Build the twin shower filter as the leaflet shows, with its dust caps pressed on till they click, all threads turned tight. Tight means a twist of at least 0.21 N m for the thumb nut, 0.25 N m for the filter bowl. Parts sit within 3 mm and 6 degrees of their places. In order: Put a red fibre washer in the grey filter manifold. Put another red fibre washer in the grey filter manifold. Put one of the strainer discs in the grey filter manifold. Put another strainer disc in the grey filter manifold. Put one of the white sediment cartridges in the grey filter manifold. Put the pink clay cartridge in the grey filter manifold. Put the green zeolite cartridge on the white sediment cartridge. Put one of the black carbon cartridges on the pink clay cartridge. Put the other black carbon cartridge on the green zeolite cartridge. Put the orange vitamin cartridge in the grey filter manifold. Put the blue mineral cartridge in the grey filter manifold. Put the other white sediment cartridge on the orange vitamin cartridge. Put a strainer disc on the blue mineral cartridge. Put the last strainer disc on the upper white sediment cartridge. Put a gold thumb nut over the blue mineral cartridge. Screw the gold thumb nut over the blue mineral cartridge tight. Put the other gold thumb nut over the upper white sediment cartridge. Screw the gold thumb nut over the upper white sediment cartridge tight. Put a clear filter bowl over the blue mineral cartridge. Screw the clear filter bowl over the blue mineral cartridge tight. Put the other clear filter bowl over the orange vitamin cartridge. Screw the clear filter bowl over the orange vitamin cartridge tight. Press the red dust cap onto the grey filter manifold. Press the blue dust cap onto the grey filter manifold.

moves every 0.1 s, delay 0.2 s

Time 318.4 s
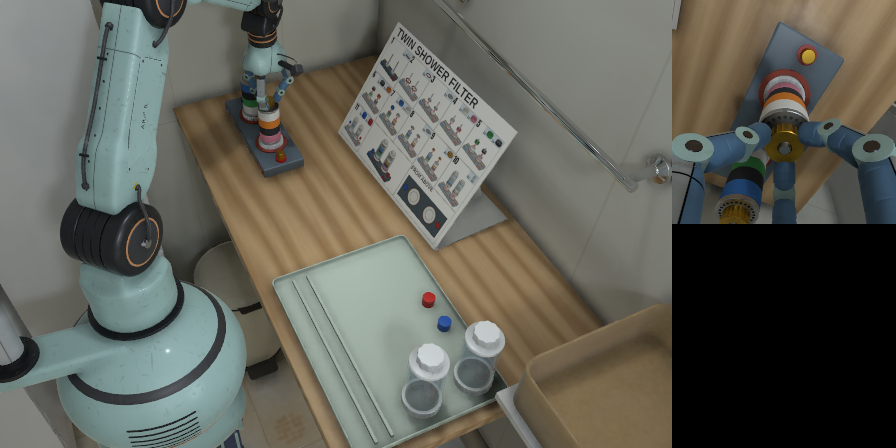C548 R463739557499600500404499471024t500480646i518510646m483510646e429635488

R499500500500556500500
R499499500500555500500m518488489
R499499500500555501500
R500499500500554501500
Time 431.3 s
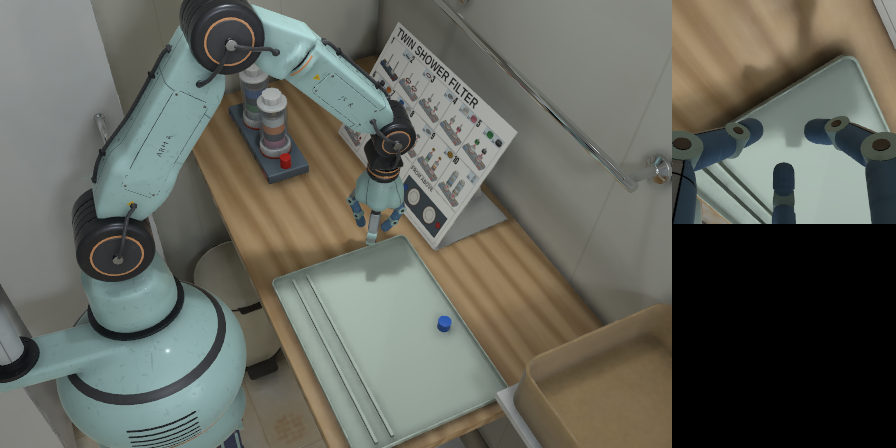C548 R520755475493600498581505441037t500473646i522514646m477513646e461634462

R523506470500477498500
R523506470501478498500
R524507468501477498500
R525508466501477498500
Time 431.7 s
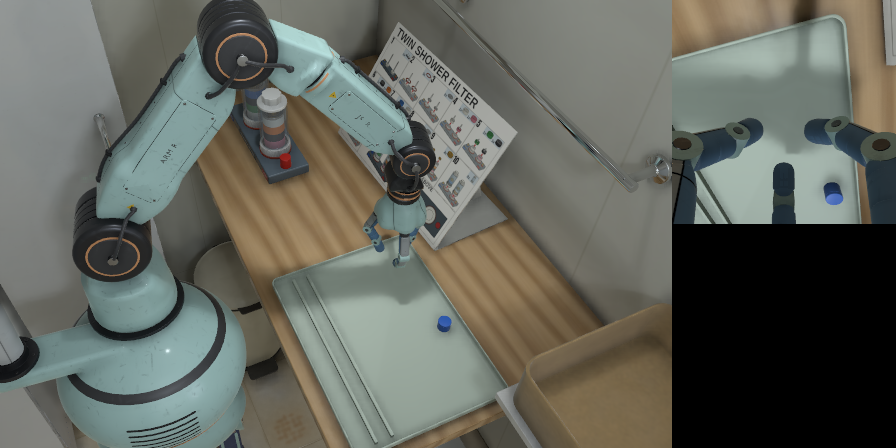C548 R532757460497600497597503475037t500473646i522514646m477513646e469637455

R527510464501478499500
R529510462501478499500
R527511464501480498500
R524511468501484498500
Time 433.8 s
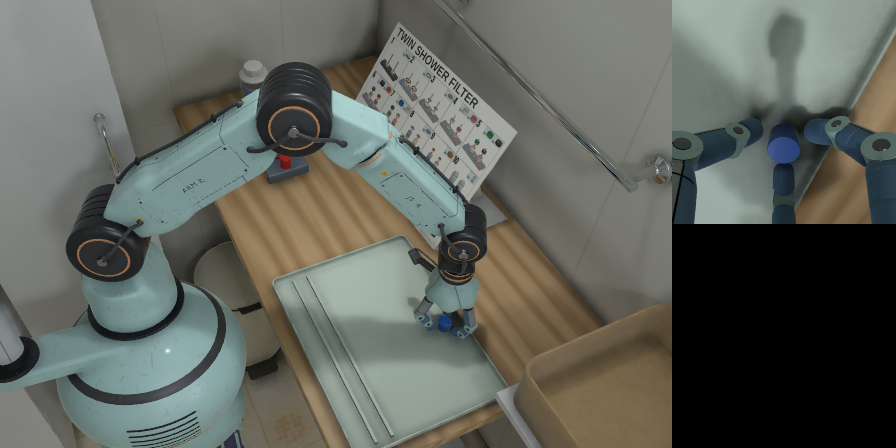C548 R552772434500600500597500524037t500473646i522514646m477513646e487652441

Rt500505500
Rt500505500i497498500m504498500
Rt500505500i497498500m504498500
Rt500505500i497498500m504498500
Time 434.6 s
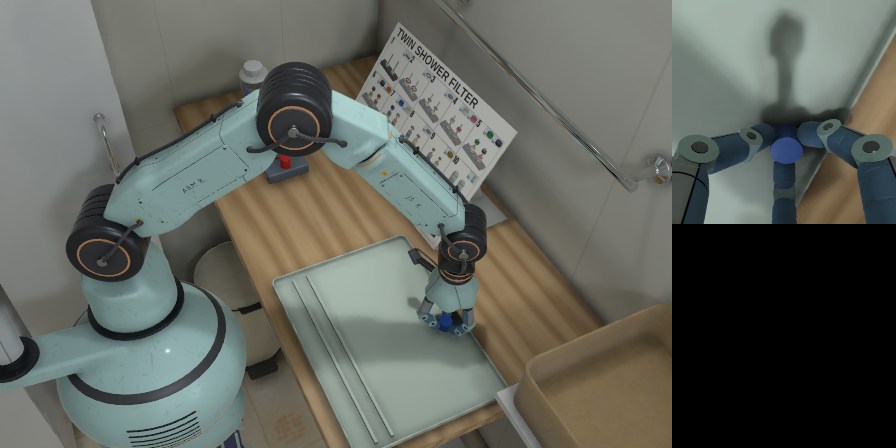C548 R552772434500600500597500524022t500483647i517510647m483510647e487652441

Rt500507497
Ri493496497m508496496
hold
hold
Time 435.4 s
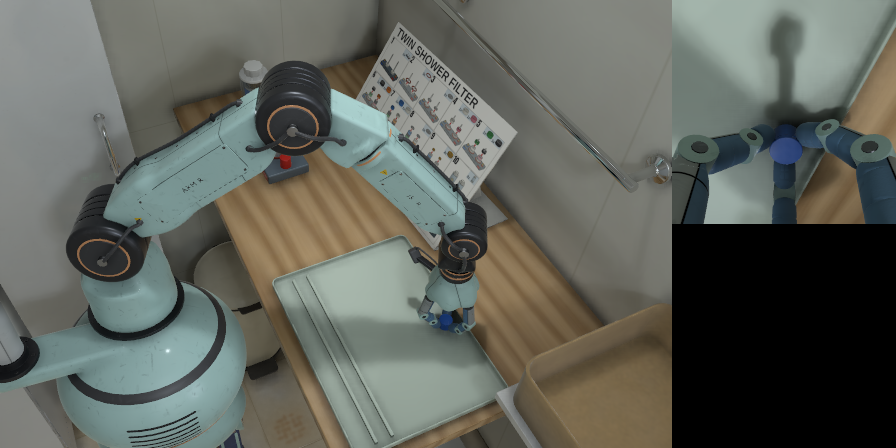C548 R552771434500600500597500524020t500483646i517510646m485509646e486652441

R477488529500499500500
R471487537500498501500
R469485541499498501500
R469484543499497501500
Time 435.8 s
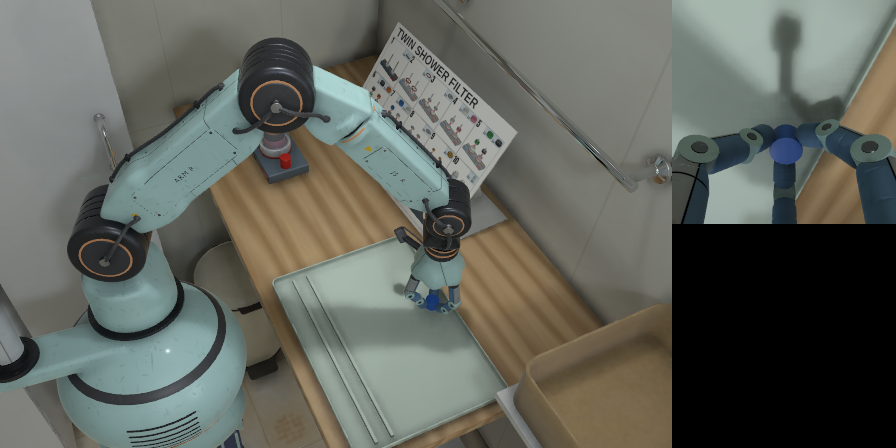C548 R544765444500600500597500525020t500483646i517510646m485509646e481645445

R470484543499497501500
R471483543499496501500
R472482543499496501500
R473482543499497501500
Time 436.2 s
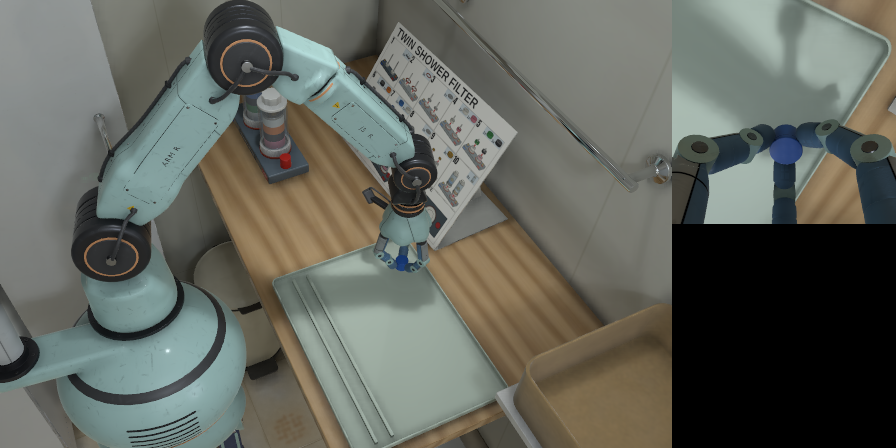C548 R529757464500600497595501530020t500483646i517510646m485509646e466635457

R473481544499496500500
R473480544499496501500m506495497
R474480544500496501500
R475480544499496501500
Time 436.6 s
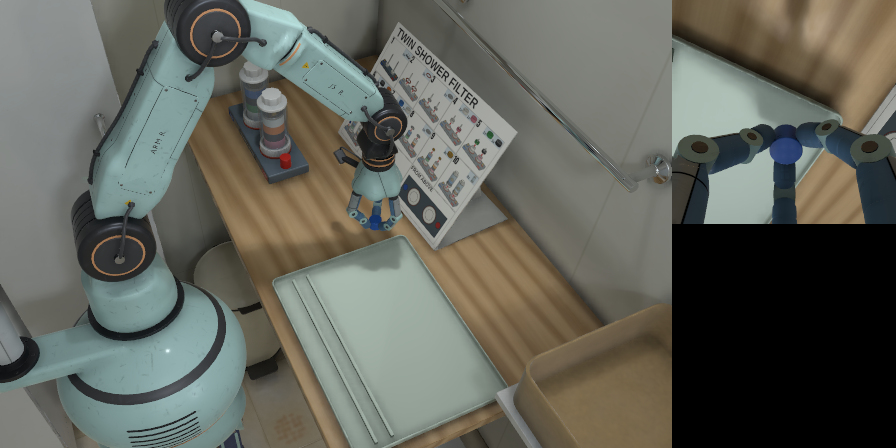C548 R518750481500600495594501535020t500483646i517510646m485509646e456631463

R475479543499496500500
R476479543499495500500
R476479544499495501500
R476479544499495501500
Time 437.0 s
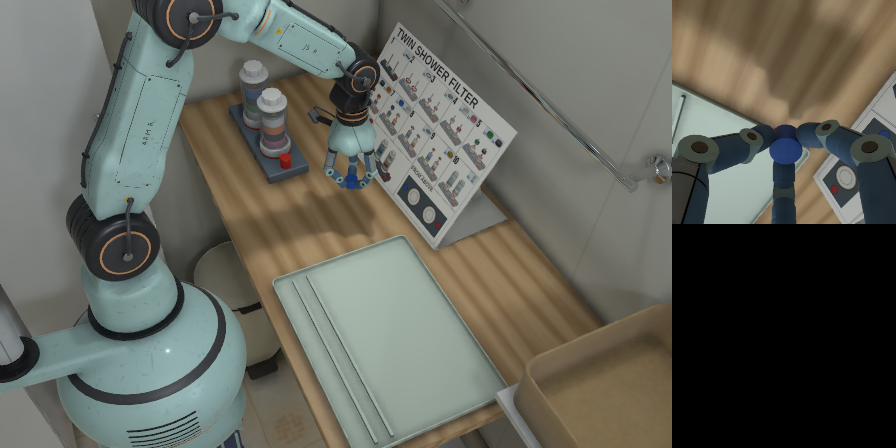C548 R507741500501600493591502541020t500483646i517510646m484509646e446628468

R476479544499496501500
R476478544499496500500
R477478544499495500500
R477479544499495501500
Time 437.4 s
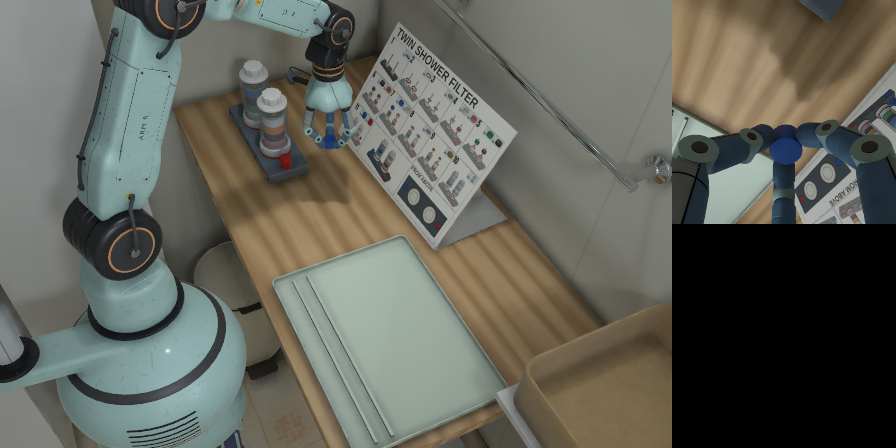C548 R496731519501600491588504547020t500483646i517510646m484509646e439628473

R476480544499496501500
R475479545499496500500
R475479545499495500500
R475481545499495500500
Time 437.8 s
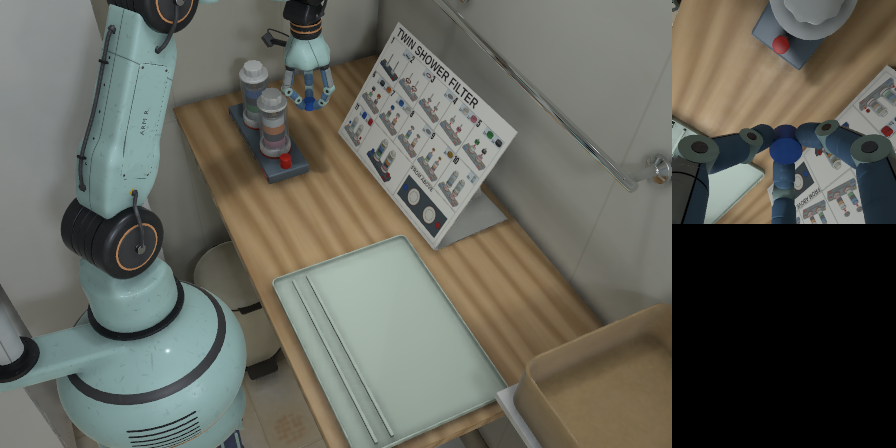C548 R485722538501599489585505553020t500483646i517510646m484509646e435630479

R476483545499495500500
R475484545499496500500
R473487545499496500500
R472491545499496500500
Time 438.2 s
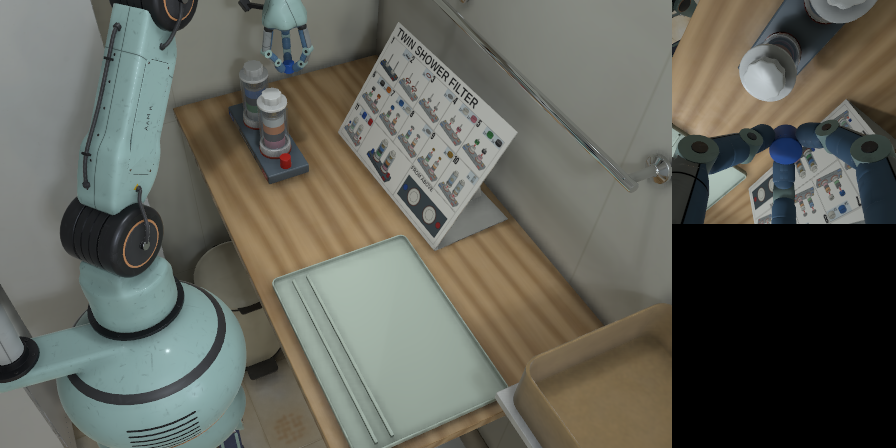C548 R474714557503599487580506559020t500483646i517510646m484509646e433635488

R470498545499496500500
R470506543499496500500
R470518540499496500500
R473529534499496500500
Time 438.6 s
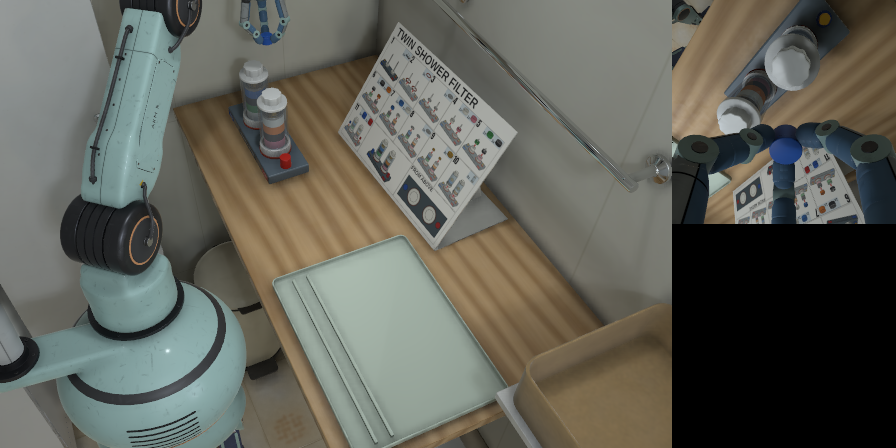C548 R461711577504599485577507564020t500483646i517510646m484509646e431647502

R478540526499496500500
R483547518500497500500
R488552510500497500500
R492552505500497500500
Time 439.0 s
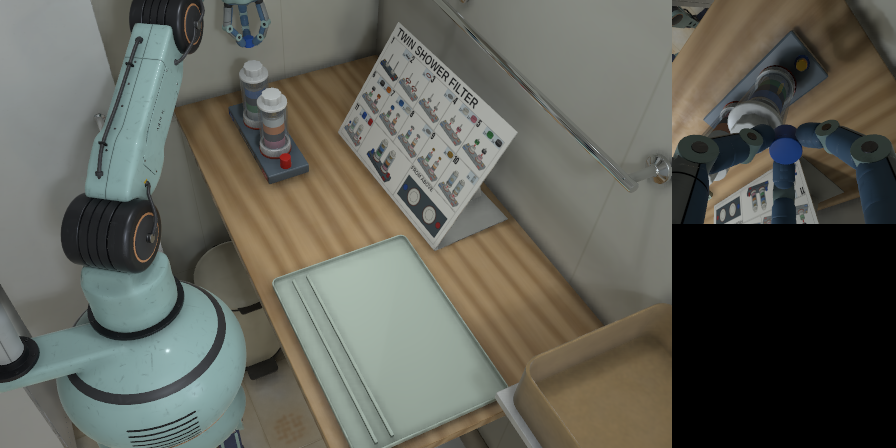C548 R449728591506598483573508568020t500483646i517510646m484509646e428667516

R495548503500498500500
R498541501500499500500
R500530500
R500519499
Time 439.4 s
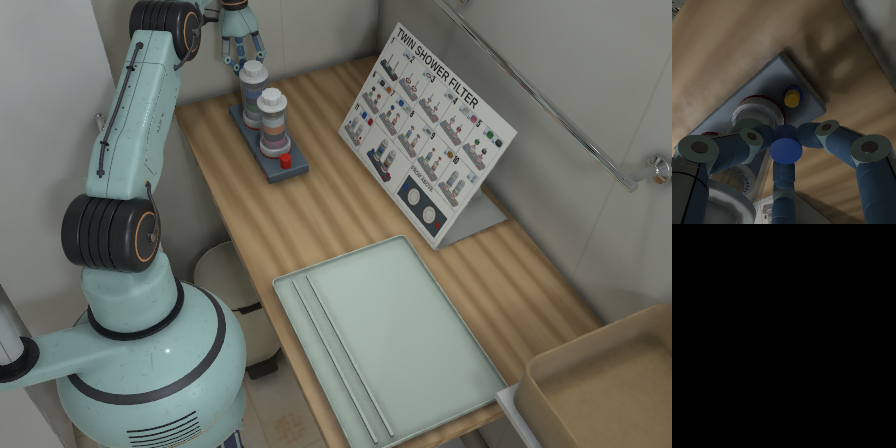C548 R447746592506598482571508570020t500483646i517510646m484509646e426671519

R500510499
R500503500m507497497
hold
hold
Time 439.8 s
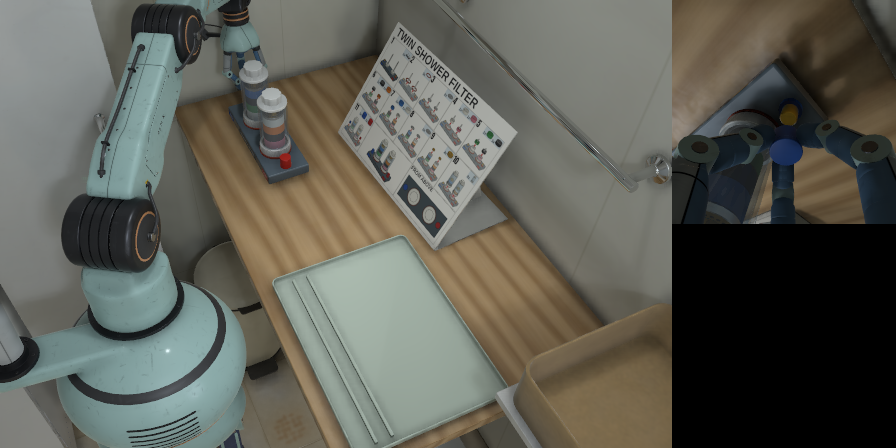C548 R447754592506598482571508570020t500484646i517510646m484508646e426674520

R500505500
R500510499
R500513499
R500513499
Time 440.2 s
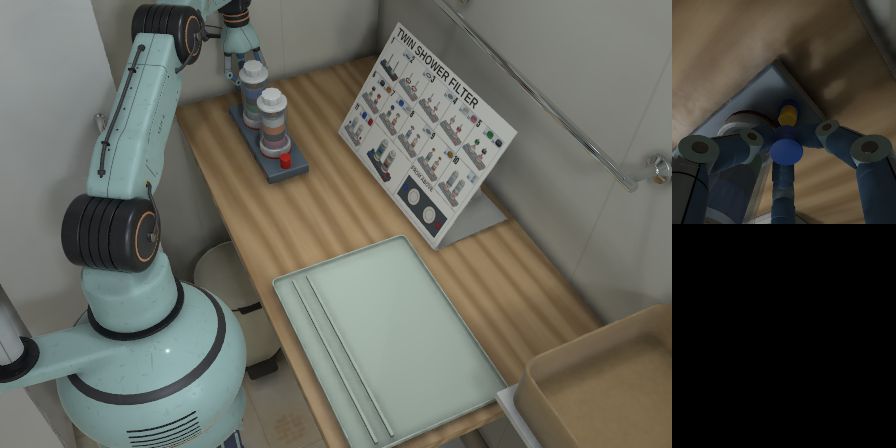C548 R447756592506598482571508570020t500484646i517510646m484508646e426674520

R499511500m508498497
R499508500
R500506500
R500505500
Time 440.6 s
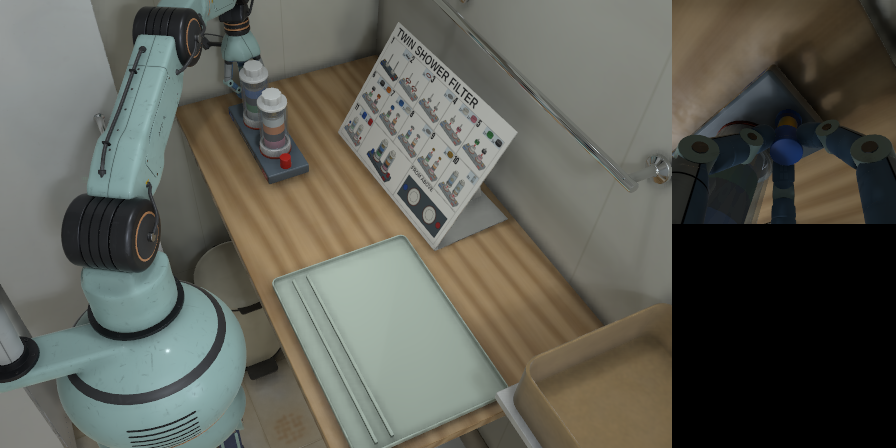C548 R447760591506598482571508570020t500484646i517510646m484509646e426676520

R500503500
hold
hold
Rt500503499i496498498m504498499
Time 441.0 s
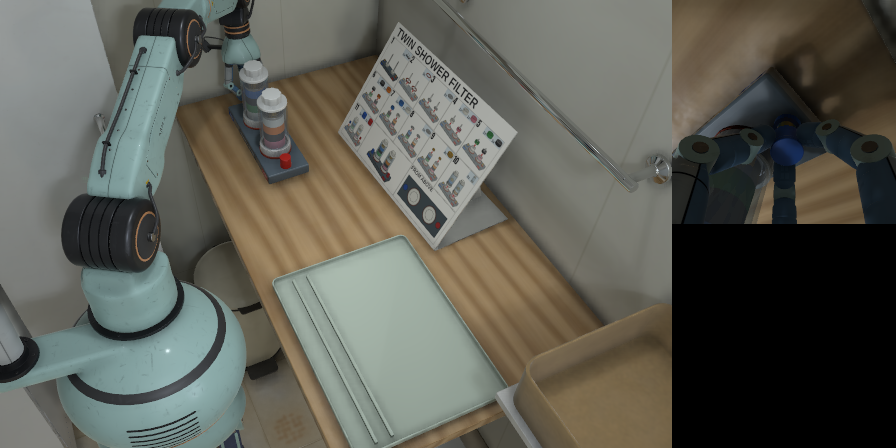C548 R447762591506598482571508570020t500484646i517510646m485509646e426676521

Rt500499500i499500500m500499500
Rt500498500i502501500m498501500
Rt500497500i502501500
hold
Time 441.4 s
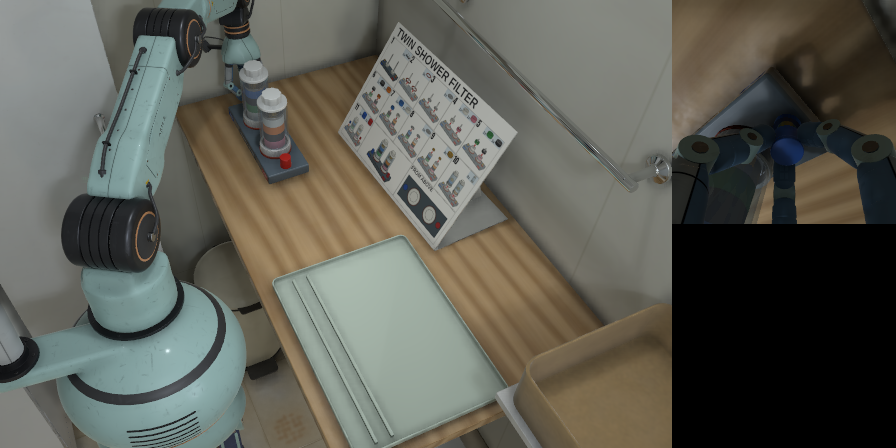C548 R447762591506598482571508570022t500482646i518510647m483509647e426676521

Rm499501500
R501501500t500498500i499499500
R501502499
R502503498i499500500
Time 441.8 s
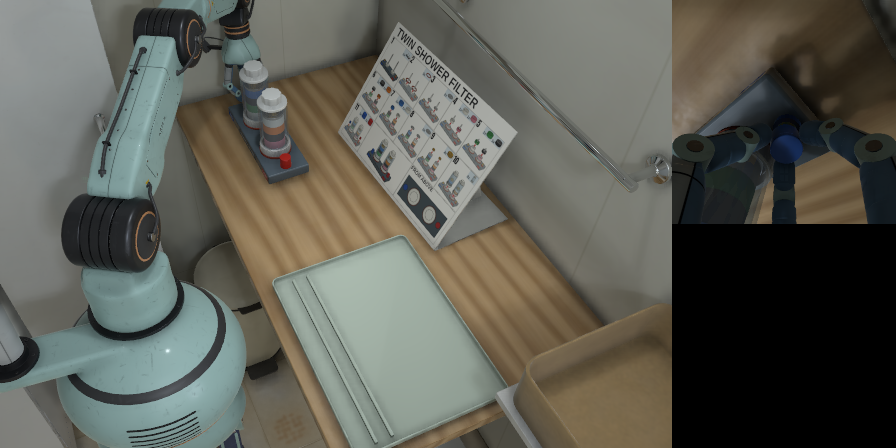C548 R447762591506598482571508570025t500481646i519511646m482510646e426676521

R502503498t500499500
R501503499
R500503500
R499503501
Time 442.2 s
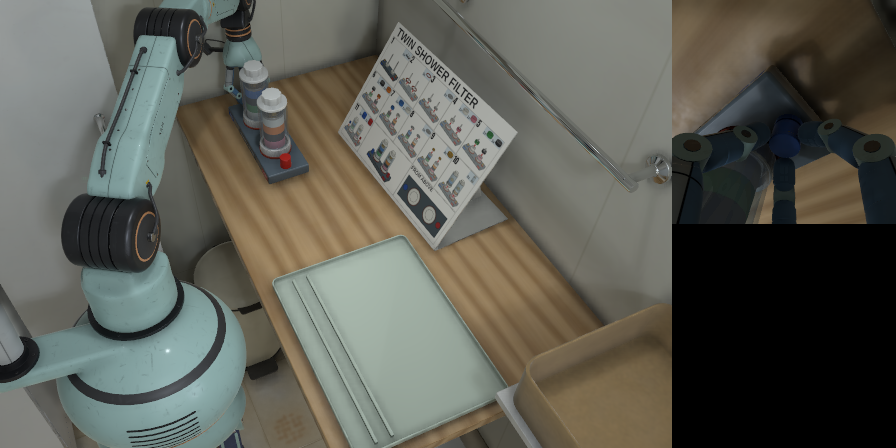C548 R447763591506598482571508570026t500479646i518511646m482511646e427676520

hold
hold
hold
Rt500505500i496497500m504498500
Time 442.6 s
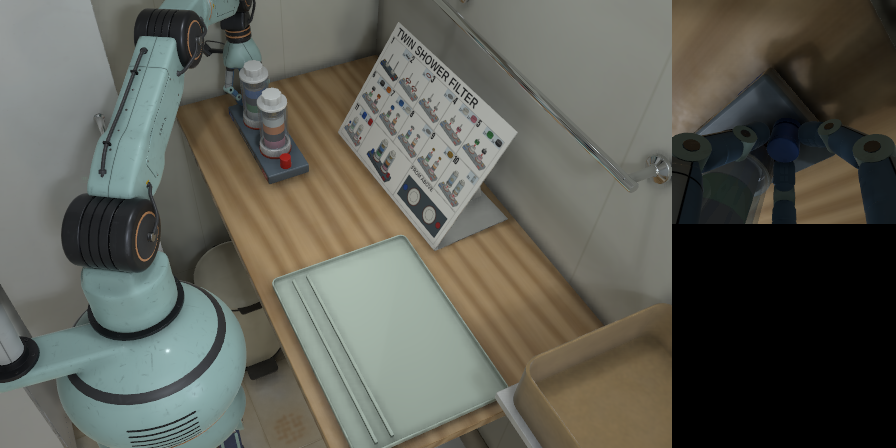C548 R447764591506598482571508570026t500479646i518511646m482511646e427677521

hold
Rm504498500
Rt500504498i494497497m505496497
Rt500513493i482490490m517489490
Rt500522487i472484480m527484480
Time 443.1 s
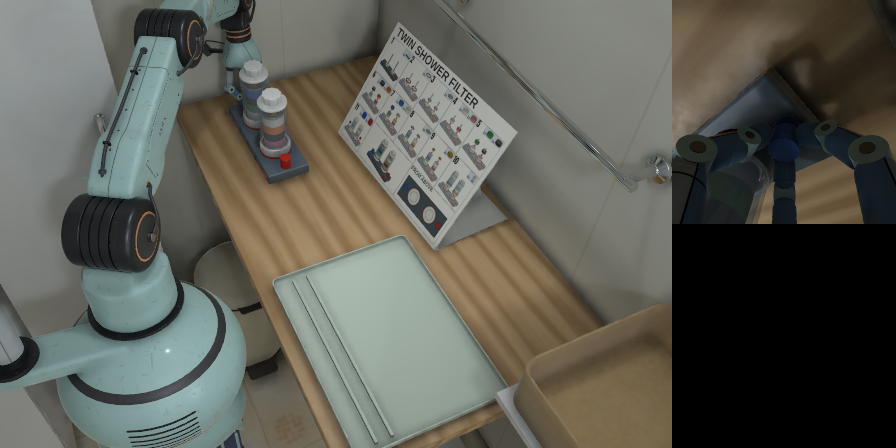C548 R447764591506598482571508570022t500481647i517510647m483510647e427677521

R500502500t500524486i470483478m529483479
R500504500t500522487i471483478
R500506500i472483479m528484480
R500509500
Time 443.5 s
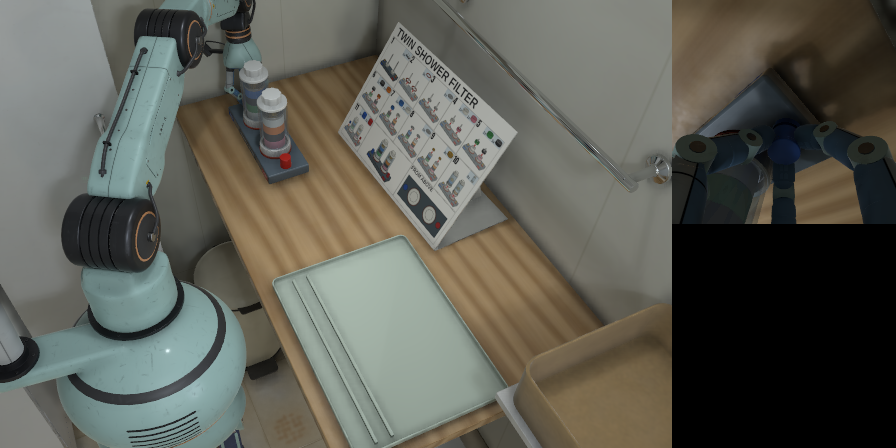C548 R447765591506598482571508570018t500484645i514509646m485508645e427677521

R500511500i473483480m529485479
R500513500
R500514500
hold
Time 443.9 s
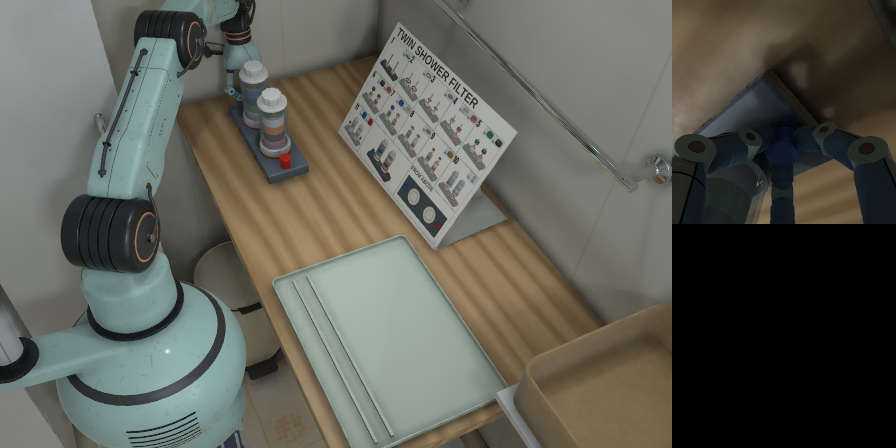C548 R447766591506598483571508570017t500483645i513509644m484507645e427678521

hold
R500508499
R500504499
R500500499
R500497499
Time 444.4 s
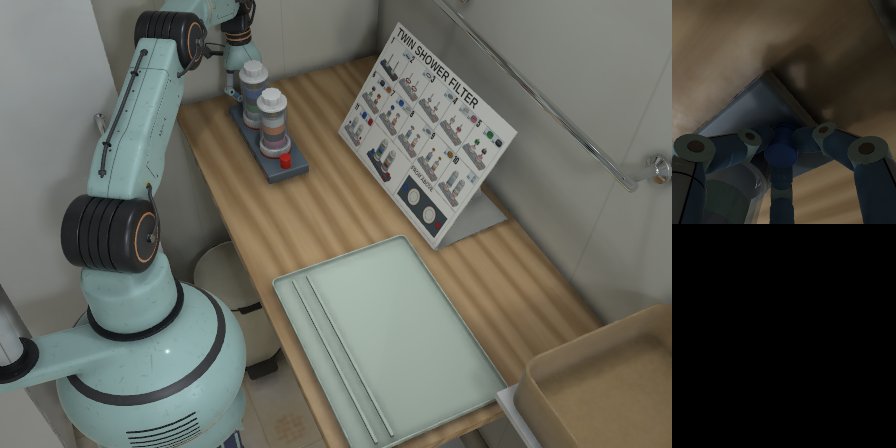C548 R447766591507598483571508571017t500483645i513508644m484507645e427678521

hold
hold
Rt500518491i479487487m523488486
Rt500506497i492495496m508496496
Rt500499500i501500500m499500500
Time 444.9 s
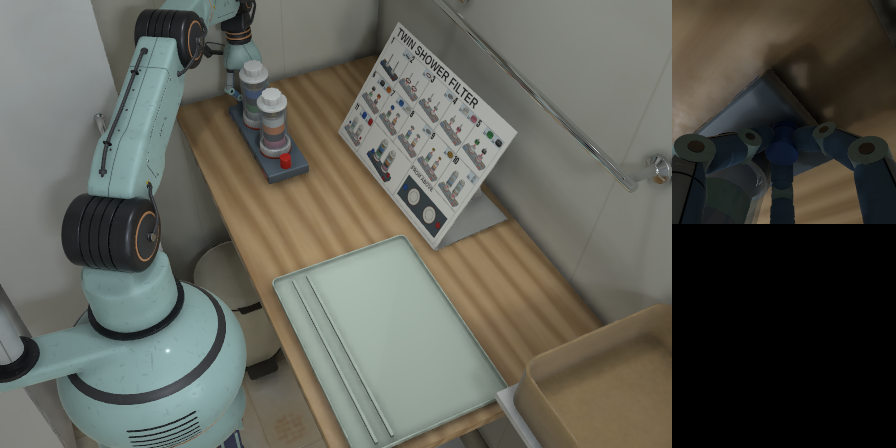C548 R447765591506598483571508570018t500483646i513509644m484507646e427677521

R500498499t500497500i502501500m498502500
Rt500496500i503502500m497502500
hold
hold
hold
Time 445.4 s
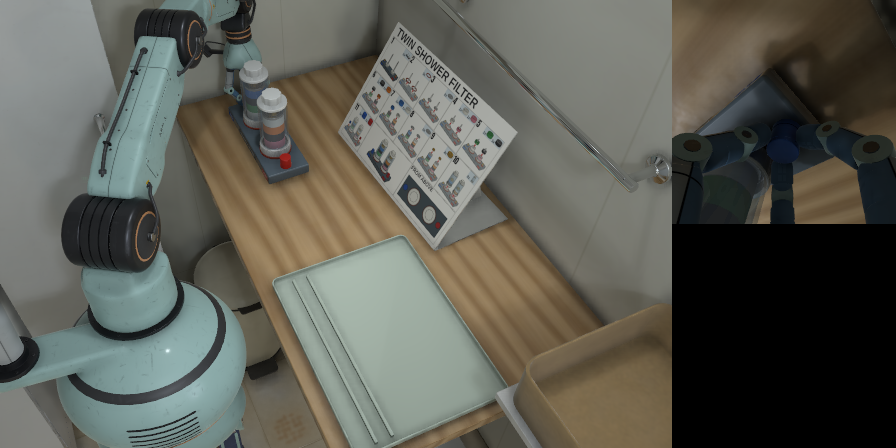C548 R447765591506598482571508570024t500479646i516510645m481509646e427677521

R500499501t500499500i502500500m499501500
R500491501t500498500i503501501m499502500
R500482501i504501501
R501472502t500498501
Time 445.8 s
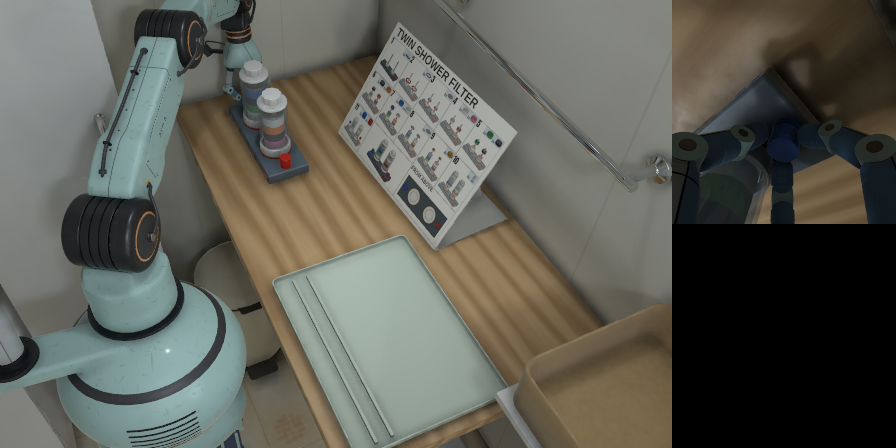C548 R447764591506598482571508570028t500477646i518511645m480510646e427677521

R502464502i502501501m499501501
R504455503501500501500
R506449503502500501500
R506446501503500501500
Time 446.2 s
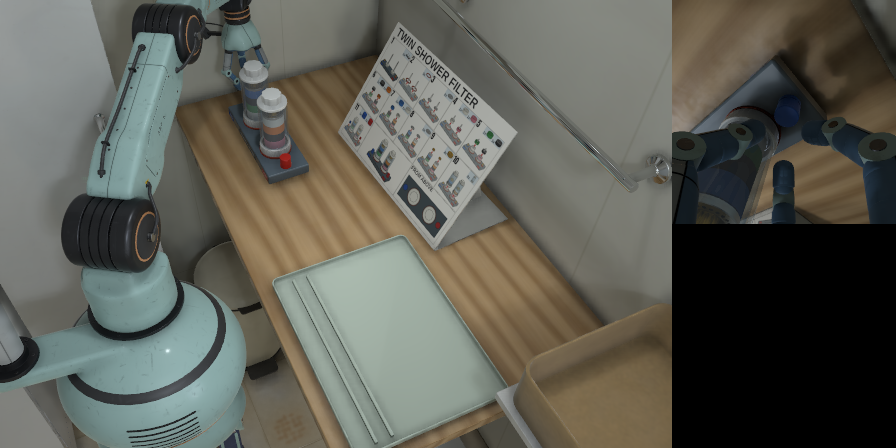C548 R448751592506598483570508571033t500475647i521512646m479512646e427674519

R505445498503500501500
R503447494503499501500
R501447490504500501500
R498450483504500501500
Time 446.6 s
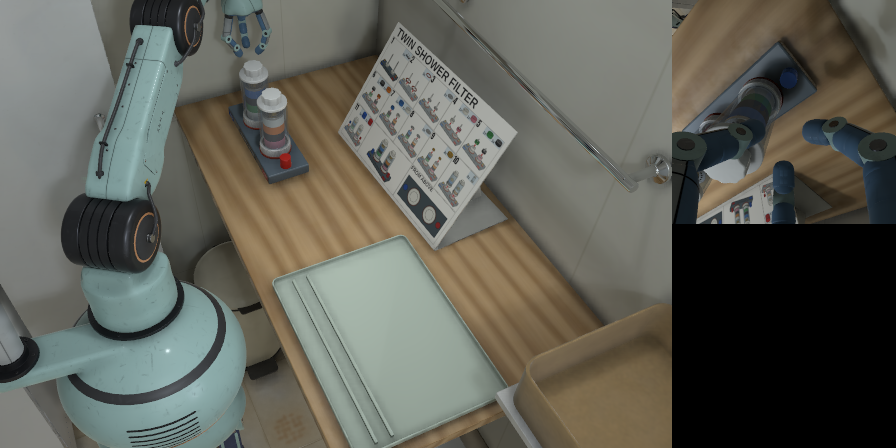C548 R450727592505599487570506571034t500475647i521512646m478512647e428667516

R495453476504500502500
R490461468503500502500
R486472461503500501500
R483487454503500501500
